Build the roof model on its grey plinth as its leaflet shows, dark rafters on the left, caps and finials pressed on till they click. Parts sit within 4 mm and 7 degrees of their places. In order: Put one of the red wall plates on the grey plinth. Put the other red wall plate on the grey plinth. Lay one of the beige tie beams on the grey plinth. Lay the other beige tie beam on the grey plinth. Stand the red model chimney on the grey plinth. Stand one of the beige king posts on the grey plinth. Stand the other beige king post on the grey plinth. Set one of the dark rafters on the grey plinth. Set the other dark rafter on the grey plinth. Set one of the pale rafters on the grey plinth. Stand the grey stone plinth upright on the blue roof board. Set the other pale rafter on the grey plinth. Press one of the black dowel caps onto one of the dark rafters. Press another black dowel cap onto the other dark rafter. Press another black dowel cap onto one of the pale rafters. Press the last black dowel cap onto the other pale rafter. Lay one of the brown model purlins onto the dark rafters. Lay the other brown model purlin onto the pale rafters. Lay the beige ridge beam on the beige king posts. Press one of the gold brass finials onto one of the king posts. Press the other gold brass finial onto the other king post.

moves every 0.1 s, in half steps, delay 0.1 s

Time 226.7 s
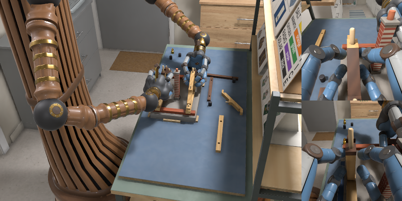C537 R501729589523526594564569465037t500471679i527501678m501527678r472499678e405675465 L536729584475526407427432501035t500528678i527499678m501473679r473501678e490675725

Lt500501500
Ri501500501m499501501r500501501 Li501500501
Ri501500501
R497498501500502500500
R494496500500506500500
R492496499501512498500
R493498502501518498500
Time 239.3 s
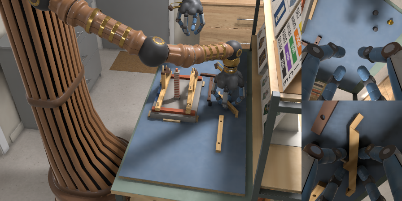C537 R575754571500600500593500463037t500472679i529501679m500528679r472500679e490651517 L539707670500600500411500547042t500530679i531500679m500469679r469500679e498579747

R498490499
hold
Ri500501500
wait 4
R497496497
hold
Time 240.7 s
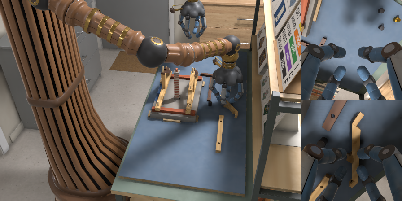C537 R572745570501600500593499463037t500472679i528500679m500528679r472500679e489648512 L542709663500600500415500553040t500530678i528500679m500471678r471500679e502582743

R431426438499480502500e463470409 L536530386501538498500t500493497i489500495m500511495r511500495
R420438427501474503500e452474405 L538530382501544498500t500503502i506500503m500496503r495500503
R414446421501470503500e442472404 L538530382501548498500
R413452418500466504500e437472410 L537530384501550498500
R413454418500464504500e434470415 L539530384499552497500r497500501
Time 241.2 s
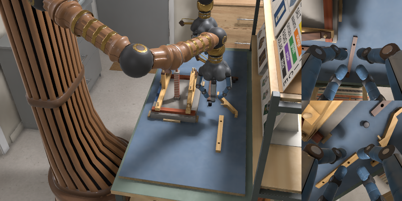C537 R551727550501600500599499489037t500472679i528500679m500528679r472500679e473638480 L555719628499600500447499585035t500528679i527500678m500473679r473500679e524596713

R413456418499462504500e430468420 L541532385499554497500
R413456418499460502500e427464426 L541532385499554497500
R413456418501460503500e419462427 L539532384499552497500
R413454418500462504500e418464435 L539530384499552497500
R413454418499464504500e414460440 L541530385499550497500
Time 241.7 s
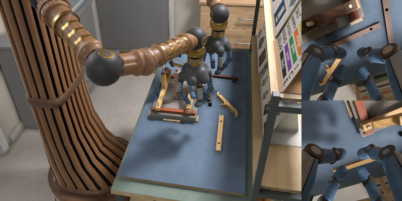C537 R528715527501600500597499525037t500472679i528500679m500528679r472500679e450628458 L566728596499600500495499600036t500528679i528500679m500473679r472500679e532610683

R412456420499466502500e408454444 L543530386499548497500
R414456421499468502500 L542532388500544496500
R419462425499472504500 L538528393500538496500
R426472434500476504500 L534526404497532497500e475550379
R447492454501484503500 L529520430497522497500
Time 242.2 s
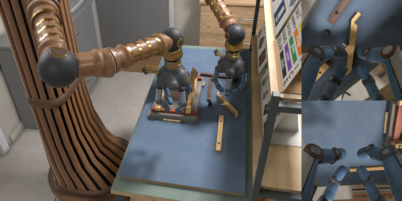C537 R506705506501600500586499551037t500472679i528500679m500528679r472500679e423617445 L577737566498600501533500594036t500528679i528500679m500473679r472500679e529624649

R469510475 L519512456498514495500
R488512493499498502500 L511504483
hold
hold
hold
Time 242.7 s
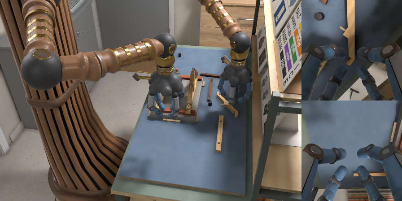C537 R502707503500600501584500553037t500472679i528500679m500528679r472500679e418618444 L580739560500600500539500592036t500528679i528500679m500473679r472500679e527627641

L497496501500500500500
hold
R497498501 L497510501
L497530501500498500500
L497546503
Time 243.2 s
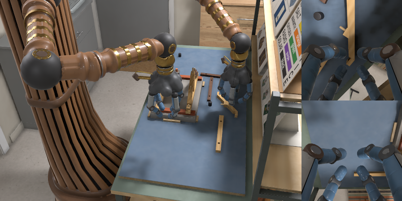C537 R502707503500600501585500553037t500472679i528500679m500528679r472500679e418618443 L580742559500600500539500592036t500528679i528500679m500473679r472500679e526630639

L497554503
L497552503e477538470
L497540503e480528469
L499520504
hold
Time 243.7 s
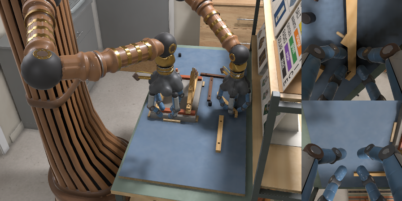C537 R502707503500600501585500553037t500472679i528500679m500528679r472500679e418617443 L580753559499600500539500592036t500528679i528500679m500473679r472500679e523637635

L497500503
Lm500499500
Lt500495500i495500500m500505500r505500500
hold
Lt500495500r505500500
Lt500494500i495500500m500506500r505500500
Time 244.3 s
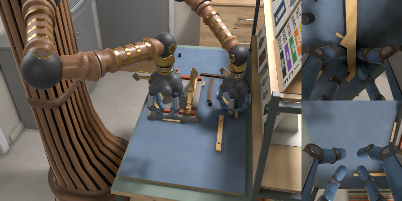C537 R502707503500600501585500553037t500472679i528500679m500528679r472500679e418617444 L580754559500600500539500592030t500524679i524500679m500475679r475500679e522637634

Lt500499500i499500500m500506500r505500500
Lm499507499r500500499
Lt500496498i494501497m499505497r505500497
Lt500492496i490501495m499509494r508499495
Li489501495m500509494r510499496
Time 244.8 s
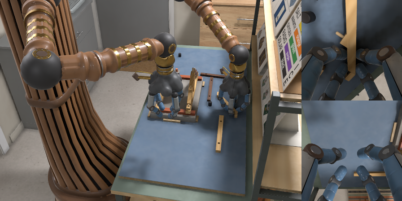C537 R502707503500600501585500553037t500472679i528500679m500528679r472500679e418617444 L579753559500600500539500592026t500523679i523499679m500477680r478501679e522637635

Li491502496
Li492504496m498507497r507497497
Lm497507497
Li492505496r506496497
R501492513503500499500t500497500i503500500m500503500r497500500 L497484503
R506480530510502497500 L497458501
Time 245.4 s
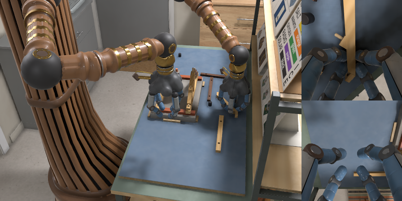C537 R502707503500600501585500553037t500472679i528500679m500528679r472500679e418618444 L579754559500600500539500592022t500521678i521498678m502479678r480502678e523637635

R511468555521506495500 L497424503497492503500
R517456579533510491500e492532504 L493394508493478508500i492506496m496506497r506495497e527442542
R521448593545512489500e485548505 L487376512488464515500e528436557
R523444598553512490500e478570509 L481368516485452522500e526442567
R525446599557514489500e475590516 L473372520483444528500e521450576
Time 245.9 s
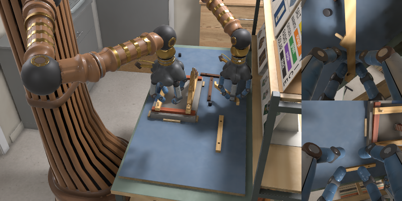C537 R507696522507596529588480544042t500469679i531500679m500531679r469500679e414628444 L578729560494600494519508598022t500521678i521498678m502479678r480501678e531620651

R527448600562514489500e474602522 L463378525486440531500e512458581
R526448602564512490500e480608531 L449386532487440536500e509466589
R526448602560512493500 L437394538488442538500i492507496m495506497r506494497e503468599
R526450602556510493500 L429402542490446537500
R526454597549508495500 L424416544496454535500
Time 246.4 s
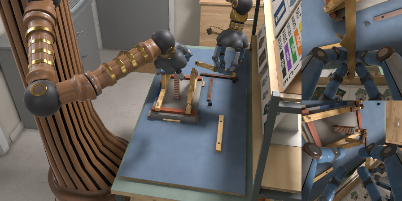C537 R515681551520566572589457515042t500469679i531500679m500531679r469500679e410653453 L564698567476593473462516591022t500521678i521498678m502479678r480501678e533608680

R519462580537506497500 L430432538498466529500e493484570
R512472558524504498500 L450450526497478520500e495490547
R506484534514502497500 L471470515497488514500e495498524
R501492515507500498500 L487488506m494506497
R499498504
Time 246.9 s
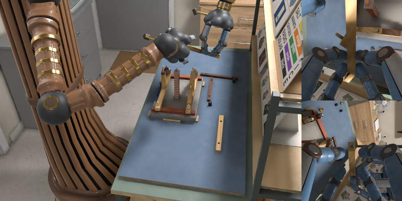C537 R519672567524547585588453501042t500469679i531500679m500531679r469500679e413664459 L551685574468588464439510579022t500521678i521498678m502479678r480501678e531603693

L497498501
hold
hold
hold
R498500506 L496498505
R499500508
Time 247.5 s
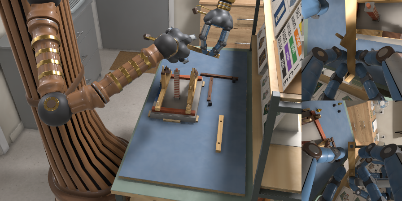C537 R519672567524546586588453501042t500469679i531500679m500531679r469500679e413665459 L550685574466587464439509579022t500521678i521498678m502479678r480501678e531604693

L499498504
hold
R497498501
hold
R499506519
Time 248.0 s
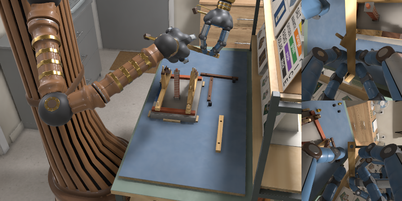C537 R519672568523546586588453501042t500469679i531500679m500531679r469500679e413665459 L550685574466587464439509579022t500521678i521498678m502479678r480501678e531604693

R506520541499502497500e522510510
R510524548e525512514
R509520544e526510512
R505512527
R500504511
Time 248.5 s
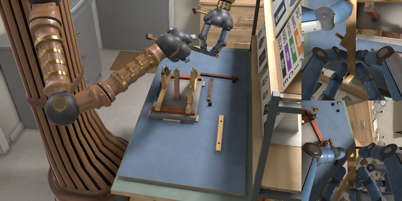C537 R522678577525546585588452500042t500469679i531500679m500531679r469500679e418668462 L550685574466587464439509579022t500521678i521498678m502479678r480501678e531604693

hold
Rt500501500i498500500m500499500r501500500
Rt500505500i494500500m500495500r505500500
hold
Rt500505500i494500500m500495500r505500500
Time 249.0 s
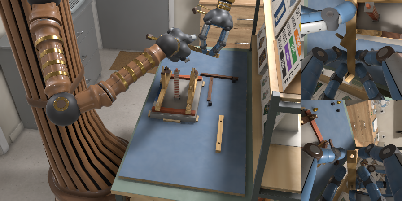C537 R522678577525546585588452500035t500473679i527500679m500528679r472500679e418668462 L550685574466587464439509579022t500521678i521498678m502479678r480501678e531604693

Rt500505500i494500500m500495500r505500500
Ri494500499m500495500r505500500
Rt500499500i499499499m500499500r506500500
Rt500502498i495499497m500496497r504500497
Rt500506497i490498495m499491495r508501495
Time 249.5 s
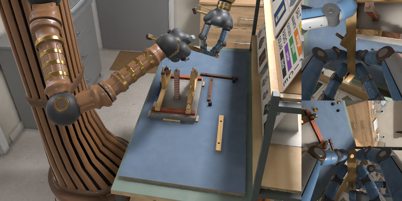C537 R522678577525546585588452500030t500475679i524501679m501524679r477499680e418667462 L550685574466587464439509579022t500521678i521498678m502479678r480501678e531604693

Rt500507497
hold
hold
Ri491497496m497494497r506503497
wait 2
R500500500
hold
R497498501500502500500i492496496
hold
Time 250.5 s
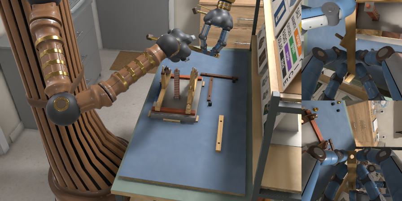C537 R522678577525546585588452500026t500477678i522502679m502522678r478499678e418668462 L550685574466587464439509579022t500521678i521498678m502479678r480501678e531604693

Lt501495498i492504497m496505498r506496497
Lt500498499i497503499m498502499r503498499
R499500502i492495496m496494497r506504497 Lt500501500i501500500m500499500r499500500
hold
Lt500502500i502501500m499499500r498500500
Lt500502500i502501500m499498500r498500500
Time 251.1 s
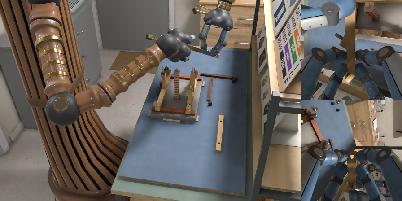C537 R522678577525546585588452500026t500477678i522501679m501522678r478499678e418668462 L550685574466587464439509579026t500522679i523497679m502477678r478502678e531604693

Ri492494496m495494497 Lt500504500i504501500m499496500r496500500
Lt500508500i508502500m499492500r492499500
Li507502500m499493500
Lt500504500i504502500m499496500
hold
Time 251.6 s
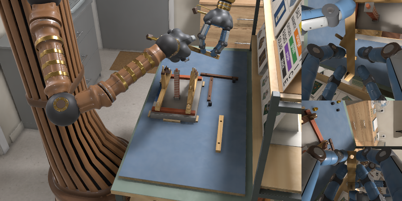C537 R522678577525546585588453499026t500477678i522501679m501522678r477499678e418668462 L550685574466587464439509579041t500531679i530500679m501470678r470501678e531604693

R487506506497504507500 L504482508
R475516510494510521500m496495498r507505497 L510456514t500499500r500499500
R460516515491516535500 L521430523t500495500i496500500m499504500r504499500e498470506
R449512523488524544500 L532412529e495458507
R448508525484530548500 L532448518500512494500t500502500i501500500m500499500r499500500
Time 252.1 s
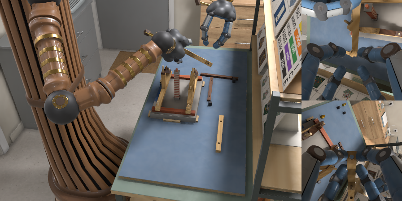C537 R514682580523557579596475490026t500477678i522501679m501523678r477499678e419661458 L555671578467587464439509579035t500527679i528500679m500472678r472500679e530597696

R450510524484532548500e540460489 L523526496499530480500t500504500
R457514518484534548500e539492510 L517584478498544471500t500497500i496500500m500503500r503500500
R467528515484538549500e549500518 L511600472499552468500t500496499i496500499m500504499r504500499
R473540515482544549500 L503596469502558467500t500499500i499500500m500500501r500500501
R477548515479546545500 L500590472504562465500t500498500i497500500m500503500r503500500
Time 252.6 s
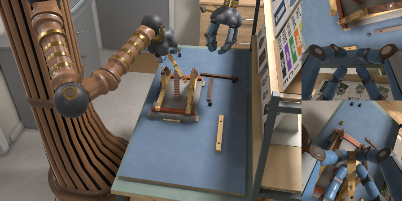C537 R504689584517577561589514457026t500477678i522501679m501523678r477499678e430656459 L560689574476594475479520596033t500526678i526500678m500474678r474500678e532604684

R480552514478548543500 L498588476506562468500i497500499m500502499r502500499e506528434
R485556511479548539500 L498588478507562469500t500500501i500500501m500501500r501500500e504526433
R489556511482544532500e554508533 L498590478509564471500t500499500i499500500m500501500r501500500e501530430
R493548508485530522500m495494497r507506496 L493596478510564474500t500497498i496500498m500505498r505500498e498536431
R494534504489518511500 L487600482511562476500t500498500i499500500m500502500r502500500e496538432
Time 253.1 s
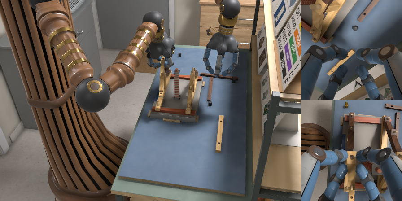C537 R501704585510591541558529423026t500477678i522501679m501523678r477499678e444656466 L561713568491599491541512590029t500524678i524500678m500476678r476500678e533611668

R495518502 L477608493511554481500t500498499i497500499m500502499r502500499e493544444
L470598501510542485500t500496499i494500498m500504498r505500498e493542457
R497498503500500500500 L471574508505524491500t500501501i501500501m500499501r499500501e494536476
L477546511501508496500
L488520508
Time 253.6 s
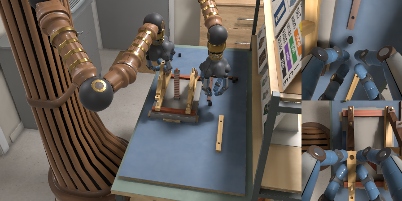C537 R500707585510592539554528421026t500477678i522501679m501523678r477499678e445657467 L556736568499600500568500573026t500523679i522500678m500478678r478500678e532620659

L494506504t500501500
hold
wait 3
L499498502
hold
L499498502
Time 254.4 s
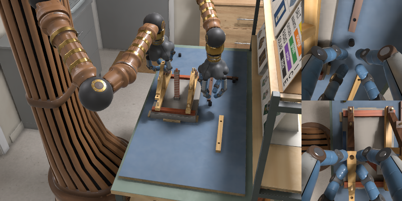C537 R500707585510592539554528421026t500477678i522501679m501523678r477499678e445657467 L556737568500600500568500574028t500524679i524500679m500477678r477500679e531621659

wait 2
R498504506500498500500
R497508507502498501500
R499508508502498501500t501506497r506505497
R499508508
R498508506
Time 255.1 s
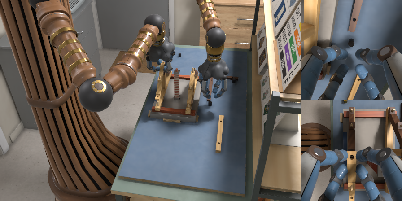C537 R500709586509591540555529422026t500477678i522501679m501523678r477499678e445659468 L556737568500600500568500574028t500524679i524500679m500477678r477500679e531621659

R497506503
R497506501
R499506502
R499506502
R499506502
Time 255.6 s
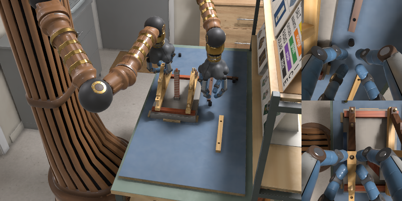C537 R500711587509591540555529422026t500477678i522501679m501523678r477499678e444660468 L556737568500600500568500574028t500524679i524500679m500477678r477500679e531621659

hold
hold
R497498503
hold
hold
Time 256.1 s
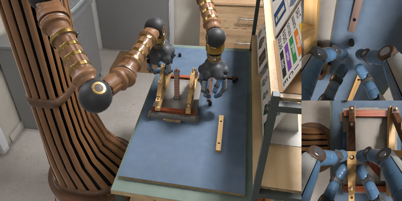C537 R500712587509591540555529422026t500477678i522501679m501523678r477499678e444660468 L556737568500600500568500574028t500524679i524500679m500477678r477500679e531621659

hold
R499500504
R499504504
R499506504
R497506503
R497506503
R497506501
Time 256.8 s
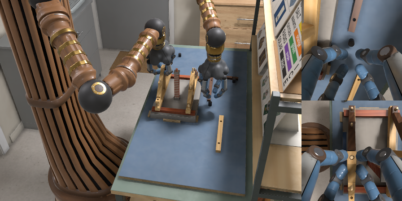C537 R500713587509591540555529422026t500477678i522501679m501523678r477499678e443661469 L556737568500600500568500574028t500524679i524500679m500477678r477500679e531621659

R499506502
R499506504
hold
hold
hold
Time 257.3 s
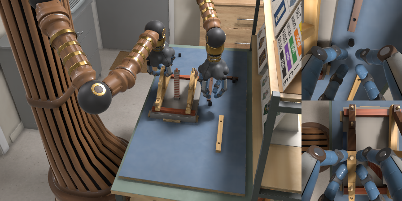C537 R500715587509591540555529422026t500477678i522501679m501523678r477499678e443662469 L556737568500600500568500574028t500524679i524500679m500477678r477500679e531621659

R497510501
R497522501498500499500
R499518502497500501500
R499510504497500501500t501504498i494496497m496495498r505504498
Rt500501499i498498499m499498499r502501499
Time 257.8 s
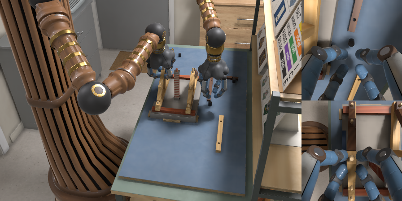C537 R500718587508592539555529422026t500477678i522502679m501523678r477499678e443663470 L556737568500600500568500574028t500524679i524500679m500477678r477500679e531621659

Rt500499500i501500500m500501500r499500500
Rt500499500i501500500
Rt500498500i502499500m499502500r498501500
Rt500498500i502499500m499503500r497501500
Rt500498500i502499500
Ri502499500
hold
Ri503500500
Rt500499500i502499500m500501500r499500500
hold
Ri501499500r499500501
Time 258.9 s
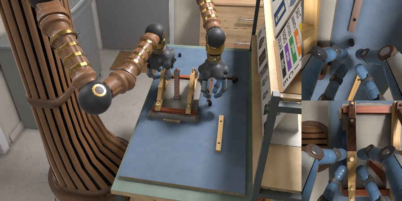C537 R500718587508592539555528422035t500473678i528501679m501527678r473500678e443663470 L556737568500600500568500574028t500524679i524500679m500477678r477500679e531621659

Rt500499501 L499502504
L496516511
L495536519
L497552520
Rm499501501 L496558516e493538491
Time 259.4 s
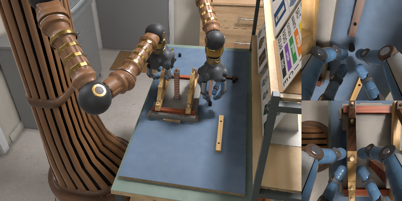C537 R500718587508592539555528422036t500472679i528500679m501527678r472500679e443663470 L555744571500600500568500574028t500524679i524500679m500477678r477500679e531626661

L496548509e493528489
L499532504
L499516502
hold
L497498503
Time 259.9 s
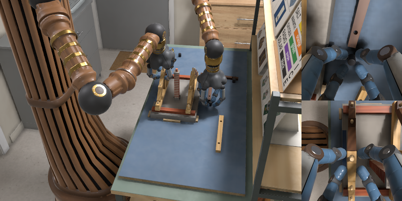C537 R500718587508592539555528422038t500472679i528500679m500529679r472500679e443663470 L555752572500600500568500574028t500524679i524500679m500477678r477500679e530630659

Lt500498500i497500500m500502500r502500500
Lt500495500i495500500m500504500r504500500
L499498502i495500500r505500500
Lt500495500i495500500m500505500r505500500
Lt500495500i495500500m500505500r505500500
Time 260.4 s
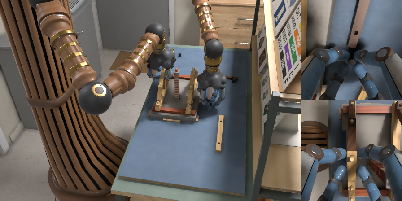C537 R500719587508592539555528422038t500472679i528500679m500529679r472500679e443663470 L555752572500600500568500574019t500519679i519500679m500480679r481500679e530630659

Lt500495500i495500500r505500500
Lt500495500i494500500m500505500r505500500
Lt500498499i497500498m500502499r503500498
Lt500496497i493500495m500507496r507500495
Lt500494496i490500494m500509494r510500494
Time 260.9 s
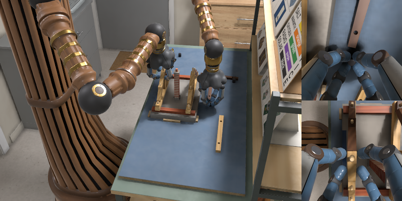C537 R500718587508592539555528422038t500472679i528500679m500529679r472500679e443663470 L555752572500600500568500574013t500516679i516500679m500483679r484500679e530630659

Lr509500495
Li491500495
hold
hold
R497474497e507482492 L499472502
